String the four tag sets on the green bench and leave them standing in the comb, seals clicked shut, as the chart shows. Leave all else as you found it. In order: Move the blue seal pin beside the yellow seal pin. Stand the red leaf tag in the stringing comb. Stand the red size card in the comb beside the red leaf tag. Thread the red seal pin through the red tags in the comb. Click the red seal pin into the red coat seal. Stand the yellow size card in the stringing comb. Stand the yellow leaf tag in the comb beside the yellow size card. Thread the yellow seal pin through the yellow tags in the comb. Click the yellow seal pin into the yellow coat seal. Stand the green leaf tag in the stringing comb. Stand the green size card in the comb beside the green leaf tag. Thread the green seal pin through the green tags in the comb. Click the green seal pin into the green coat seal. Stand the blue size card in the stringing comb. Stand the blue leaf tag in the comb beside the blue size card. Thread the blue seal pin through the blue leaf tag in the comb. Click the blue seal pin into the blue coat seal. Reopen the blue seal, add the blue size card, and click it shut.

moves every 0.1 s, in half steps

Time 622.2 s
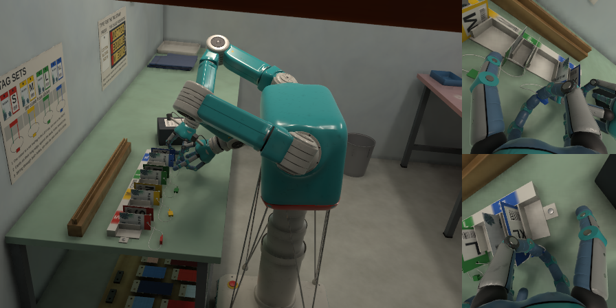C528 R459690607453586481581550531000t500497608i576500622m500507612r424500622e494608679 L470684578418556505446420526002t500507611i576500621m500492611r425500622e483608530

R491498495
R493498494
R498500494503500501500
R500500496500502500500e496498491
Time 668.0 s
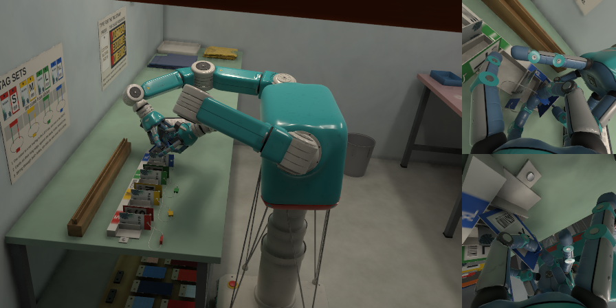C528 R455677603564572474575434504012t500487611i596500609m500513611r403500608e482628655 L454678595418557505443418506002t500508611i576500621m500492611r425500622e482611531

hold
hold
hold
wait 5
R504498498
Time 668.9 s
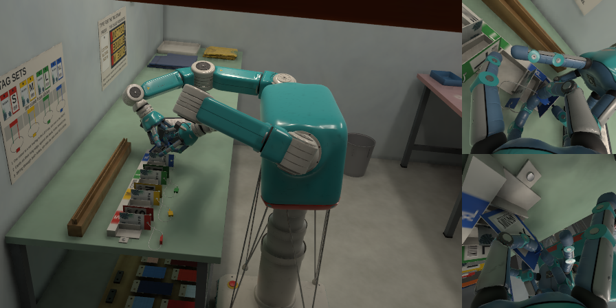C528 R455677603564572474575434504012t500487611i596500609m500513611r403500608e482628655 L454678595418557506443418506002t500508611i576500621m500492611r425500622e483611531

R507498497
R507498495
R505498496
hold
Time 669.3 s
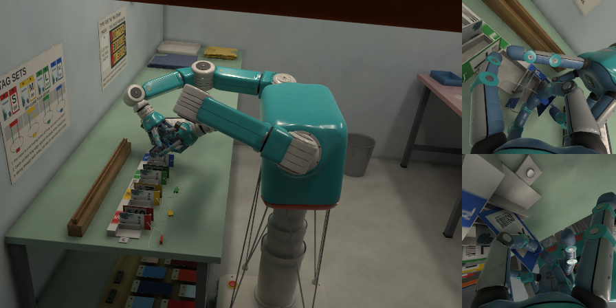C528 R456677602564572474575434504012t500487611i596500609m500513611r403500608e482628655 L454678595418557506443418506002t500508611i576500621m500492611r425500622e483611531

hold
Rt500504500m500495500
Rt500505500
Rm500494499
Rt500505500m500494499
